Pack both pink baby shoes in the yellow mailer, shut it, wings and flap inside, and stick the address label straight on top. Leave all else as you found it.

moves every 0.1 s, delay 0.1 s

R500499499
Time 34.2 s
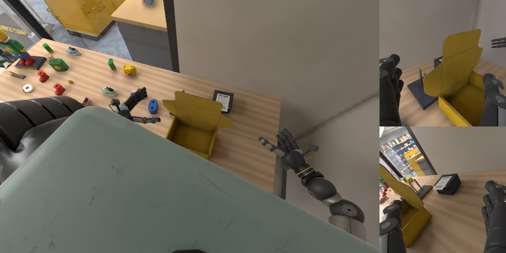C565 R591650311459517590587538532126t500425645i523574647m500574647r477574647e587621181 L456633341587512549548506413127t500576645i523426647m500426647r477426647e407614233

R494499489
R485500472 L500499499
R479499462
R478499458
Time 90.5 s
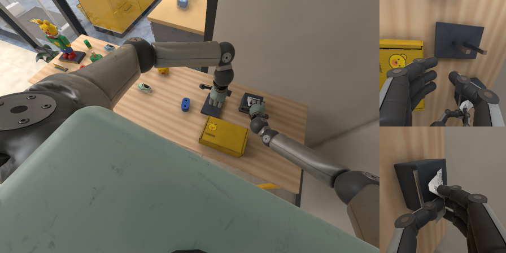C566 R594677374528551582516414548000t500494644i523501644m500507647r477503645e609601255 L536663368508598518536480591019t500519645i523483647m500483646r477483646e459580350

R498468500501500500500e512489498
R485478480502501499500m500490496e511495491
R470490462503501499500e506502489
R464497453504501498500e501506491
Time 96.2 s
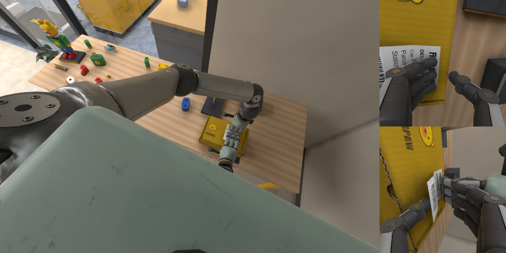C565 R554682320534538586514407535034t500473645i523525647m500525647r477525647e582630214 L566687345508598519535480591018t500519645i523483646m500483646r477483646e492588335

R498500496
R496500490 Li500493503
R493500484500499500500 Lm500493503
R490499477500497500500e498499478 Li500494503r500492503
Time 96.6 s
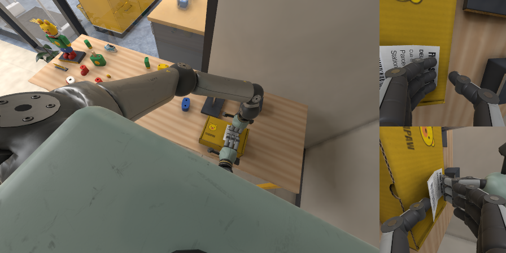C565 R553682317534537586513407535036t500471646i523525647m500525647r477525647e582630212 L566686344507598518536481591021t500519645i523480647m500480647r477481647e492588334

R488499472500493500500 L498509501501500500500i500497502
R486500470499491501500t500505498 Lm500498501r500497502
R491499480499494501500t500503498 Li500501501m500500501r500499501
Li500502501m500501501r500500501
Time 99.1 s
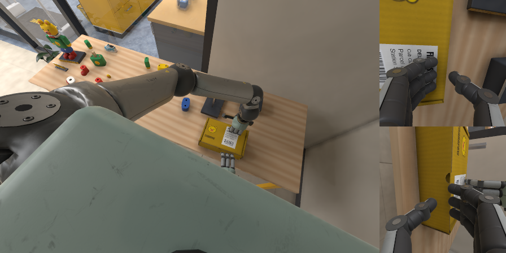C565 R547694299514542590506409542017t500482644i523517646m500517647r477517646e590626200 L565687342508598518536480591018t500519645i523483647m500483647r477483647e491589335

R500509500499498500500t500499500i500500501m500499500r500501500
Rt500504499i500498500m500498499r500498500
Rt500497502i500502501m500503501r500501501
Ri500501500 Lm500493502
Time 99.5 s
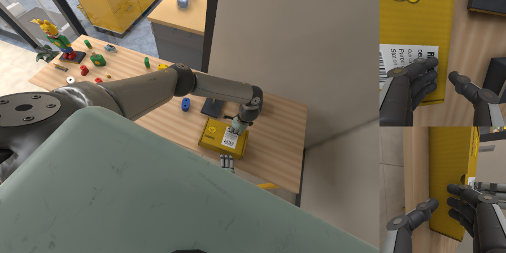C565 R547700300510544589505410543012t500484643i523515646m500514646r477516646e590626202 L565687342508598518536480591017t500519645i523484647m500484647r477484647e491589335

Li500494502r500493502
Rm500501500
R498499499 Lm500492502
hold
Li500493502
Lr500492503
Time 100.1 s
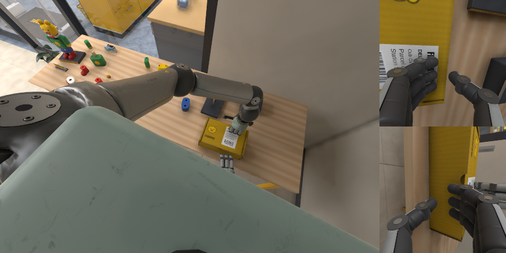C565 R547699299511544589505410544017t500482645i523517647m500516647r477516647e590626201 L565687342508598519536480591018t500519645i523484647m500484646r477484646e491589335

Lm500492502
R499500501
R500500503 L496505499i500493502m500492502
R501499505 L495504497
R501499504 L491504488i500493502r500492502
R500500502 L488505477
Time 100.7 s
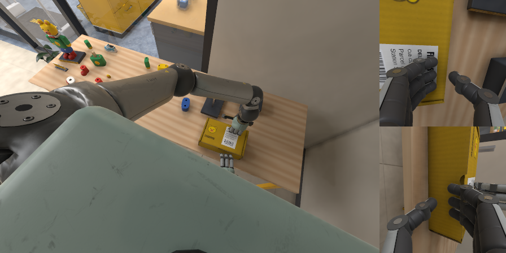C565 R547699301511544589505410544017t500482645i523517647m500516647r477516647e590626202 L564687341508598519536480591019t500519645i523483647m500482647r477483647e490590335

R500500501 L487505472
R499499500 L486505470
L487505471m500494502
L487505472
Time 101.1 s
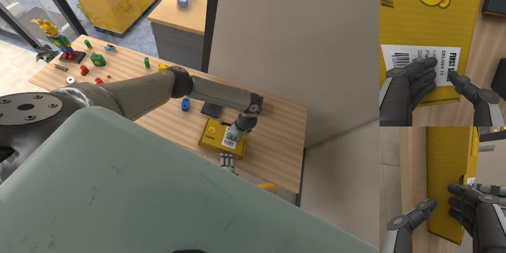C565 R547699301511544589505410544017t500482645i523517647m500516647r477516646e590626202 L561687332508598519536480591020t500519645i523482647m500482647r477483647e488592335

L487505472m500495502
L487504473
Rr500501500 L491497482i500495501
L496490497m500496502e503491505
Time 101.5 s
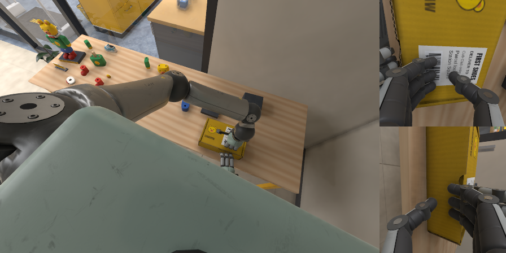C565 R547699301511544589505410544017t500482645i523517647m500516647r477516646e590626202 L557687320508598519535480591020t500519645i523482647m500482647r477482647e486595333

L506486520i500500499m500499500r500498500e507479511
L513486539i500504499m500504499r500505499e506477511
L512491552i500505499m500505498r500506498
L507498554
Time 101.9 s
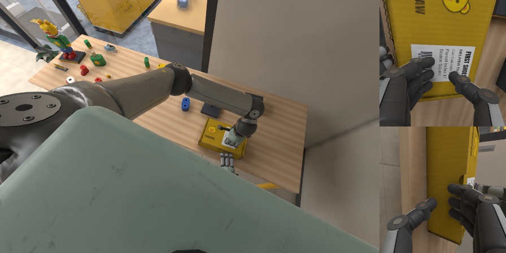C565 R547699301511544589505410544017t500482645i523517647m500516647r477516646e590626202 L559682331507598519536480591022t500519645i523480647m500479648r477479648e488587338

L503505535r500503499
L502509515
L500512502m500501500
L498511496
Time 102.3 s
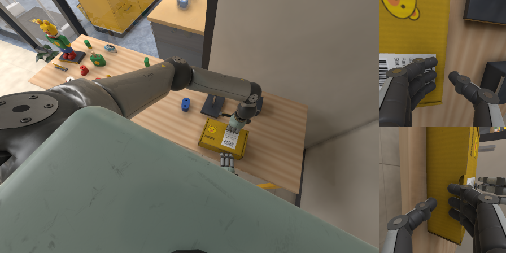C565 R547699301511544589505410544017t500482645i523517647m500516647r477516646e590626201 L561685343507598518536480591019t500519645i523483647m500482647r477482647e488586337

L494507487
L491504478
L488504473m500498501
L487503471i500497501m500496501
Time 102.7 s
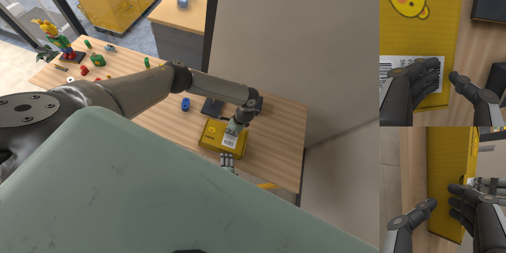C565 R547700301511544589505410544017t500482645i523517647m500516647r477516646e590626202 L560687339507598519536480591016t500519645i523485646m500486646r477485646e487589337

L487503470i500496501r500496502
L487504471m500495502
L487504470i500495502m500495502r500495502
L488503472m500494502r500494502
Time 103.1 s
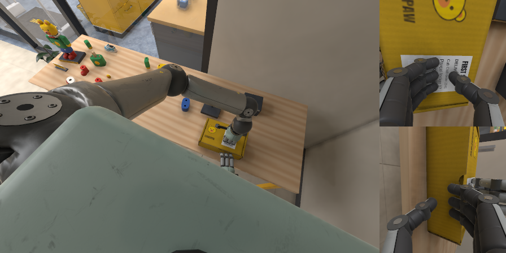C565 R547700301511544589505410544017t500482645i523517647m500516647r477516646e590626202 L555688328508598519536480591016t500519645i523486645m500486645r477486645e484592336

L491503482i500494502m500493502r500493502
Li500494502m500493502r500493502
Lm500493502r500493502
L498503498i500493502r500492502
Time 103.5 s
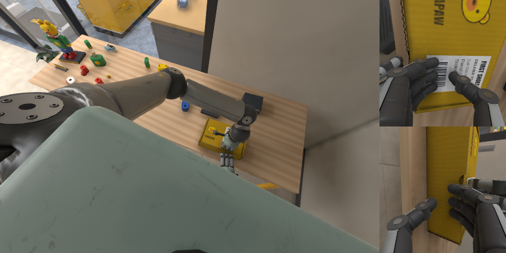C565 R547700301511544589505410544017t500482645i523517647m500516647r477516646e590626202 L553688320508598519536480591017t500519645i523485646m500485646r477485646e484594336

R500499498t500499500i500501500m500502500r500502501 L498501498t500502500i500491502m500491502r500490502
R504494492t500495500i500505500m500505500r500506501 L498489498t500505500i500487502m500486502r500486502e503491505
R510487485t500492500i500508500m500508500r500509500 L495475500t500509500i500483502m500482502r500482502e504477513
R523479485t500489500i500511500m500511500r500511500 L482469510t500511500i500489500m500489500r500489500e493464524
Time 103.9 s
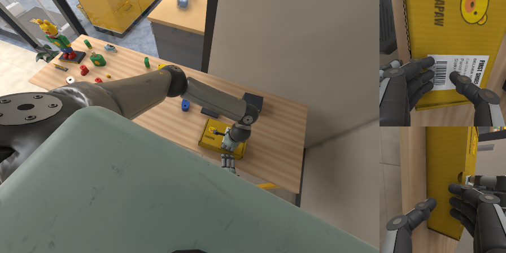C565 R549698299511544589505410544021t500480645i523519647m500519647r477519647e591625201 L552685320507598519536480591028t500521645i523476648m500476648r477475647e484592336

R534473489t500488500i500512500m500512500r500511500 L465471520t500512500i500493499m500493499r500493499e479456531
R538471493t500487500i500512500m500512500r500512500 L456474525t500513500i500494499m500495499r500495499e471453531
R537471494t500488500i500511500m500511500r500511500 L456475525t500511500i500494499m500494499r500494499e464462526
R539470493 L456474525e456473520
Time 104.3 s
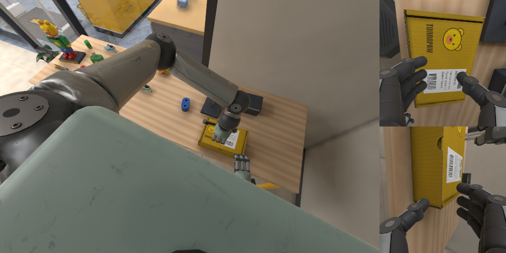C565 R566685294511544589505410544050t500466645i523533647m500533647r477534647e608612193 L535671330508598519536479591053t500535645i523465647m500465647r477465647e472571351

R538471492 L457474523r500497500e452477516
R538471492 L458474523
R539470492 L460476523
R539470492i500501500 L475485514
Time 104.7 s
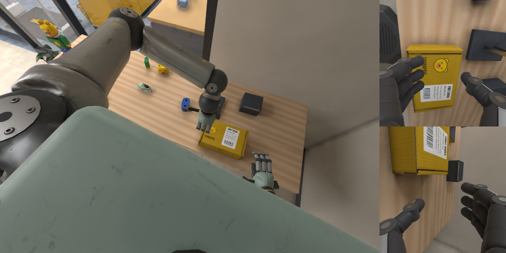C565 R583672291510544589505410544059t500461645i523537647m500537647r477538647e621596188 L517660341508598519536480591060t500539645i523462647m500462647r477462647e451561356

R536473493 L491495504
R523483495
R507495498
hold
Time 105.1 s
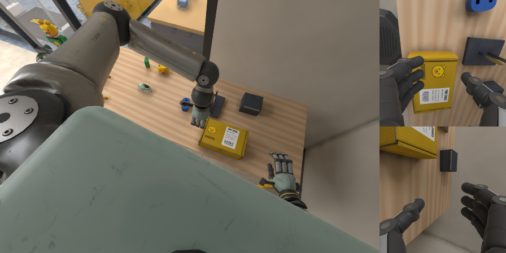C565 R593665289510544589505410544059t500461645i523538647m500537647r477538647e626585185 L515659342507598519536480591060t500539645i523462647m500462647r477462647e448560356

hold
hold
hold
hold
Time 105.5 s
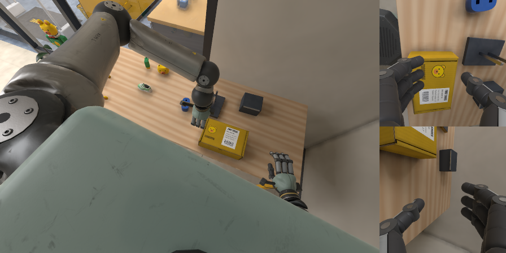C565 R594664289510544589505410544059t500461645i523538647m500537647r477538647e627585184 L515659342507598519536480591060t500539645i523462647m500462647r477462647e449560356

R499500499 L499500500
hold
R498499499
hold
hold
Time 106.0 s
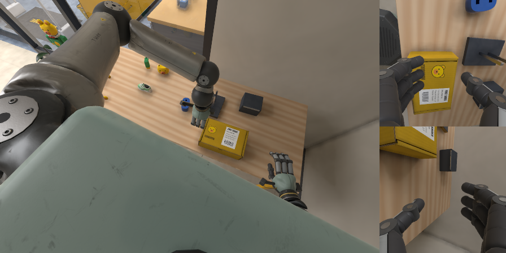C565 R593665289510544589505410543059t500461645i523538647m500537647r477538647e626585184 L515659342507598519536480591060t500539645i523462647m500462647r477462647e448560356

hold
hold
hold
hold
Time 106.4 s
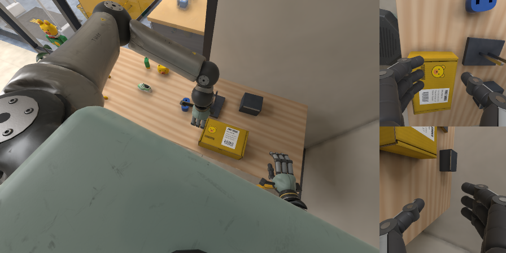C565 R593665289510544589505410544059t500461645i523538647m500537647r477538647e627585184 L515659342507598519536480591060t500539645i523462647m500462647r477462647e448560356

done
